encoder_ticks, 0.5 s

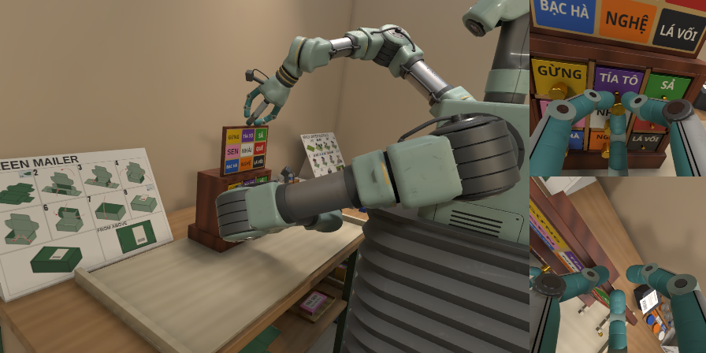R joints 131 12 -118 94 109 -73 163, 614 -27 387, 65 0 -76, 38 -87 32, 22, tips 0 -19 146, 17 9 146, -17 9 146. L joints 65 17 -105 116 13 -121 -90, 554 -2 178, 99 -11 -4, -6 -76 64, 11, tips 0 13 146, 11 -6 146, -13 -7 146. Torso joints 373. Base. Camera 15 739 456, 56 -80 -24, -80 -59 9
3542,2181,700,3112,3286,1223,3898,22,0,-19,146,17,9,146,-17,9,146,2792,2241,854,3372,2200,671,1022,11,0,13,146,11,-6,146,-13,-7,146,373,0,0,2048

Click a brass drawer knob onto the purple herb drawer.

3533,2177,696,3111,3283,1226,3898,33,0,-28,149,17,9,146,-25,9,149,2806,2239,850,3350,2199,699,1022,0,0,1,140,-4,2,137,4,2,136,373,0,0,2048
